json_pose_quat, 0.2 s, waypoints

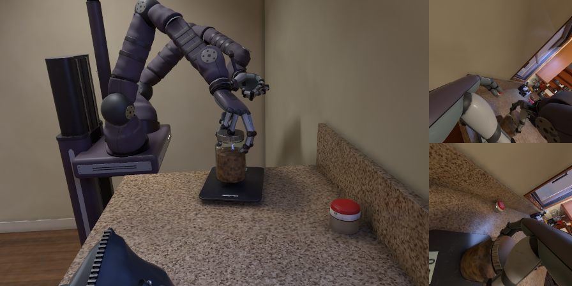R 446 -480 1044, -18 -19 -96, 66 -75 2, 79, tips 15 -6 140, 24 88 140, 6 87 140, -9 37 58, -23 35 52. L 492 -260 1158, -44 -87 -21, -89 45 0, 114, tips 15 25 137, 24 -109 141, 6 -109 141, -9 -32 70, -22 -32 62. Camera 404 -1314 1334, 0 95 -32, 100 -1 -6
{"right": {"position": [0.446, -0.480, 1.044], "rotation": [0.055, 0.928, 0.349, -0.120], "gripper": 0.079, "thumb": [0.015, -0.006, 0.140], "index": [0.024, 0.088, 0.140], "middle": [0.006, 0.087, 0.140], "ring": [-0.009, 0.037, 0.058], "little": [-0.023, 0.035, 0.052]}, "left": {"position": [0.492, -0.260, 1.158], "rotation": [0.536, 0.407, -0.662, 0.331], "gripper": 0.114, "thumb": [0.015, 0.025, 0.137], "index": [0.024, -0.109, 0.141], "middle": [0.006, -0.109, 0.141], "ring": [-0.009, -0.032, 0.070], "little": [-0.022, -0.032, 0.062]}}

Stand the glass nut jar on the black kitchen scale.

{"right": {"position": [0.448, -0.480, 1.041], "rotation": [0.056, 0.930, 0.344, -0.118], "gripper": 0.064, "thumb": [0.016, 0.029, 0.138], "index": [0.022, 0.070, 0.138], "middle": [0.006, 0.069, 0.136], "little": [-0.023, 0.035, 0.051]}, "left": {"position": [0.491, -0.260, 1.158], "thumb": [0.015, 0.025, 0.138], "little": [-0.022, -0.032, 0.061]}}
